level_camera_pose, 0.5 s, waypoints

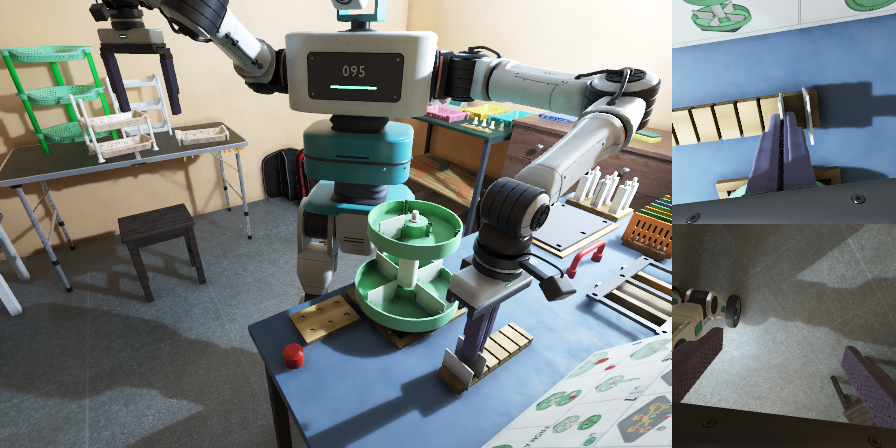R -446 175 855, 0 100 0, -98 0 21, 128. L 220 455 379, 0 100 0, -85 0 -52, 2. Base. Camera 517, 0 50 86, 100 0 0
R388544464500600500402500521128 L555614345500600500415500448002 B500500500

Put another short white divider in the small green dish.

L552570359500600500427500431000
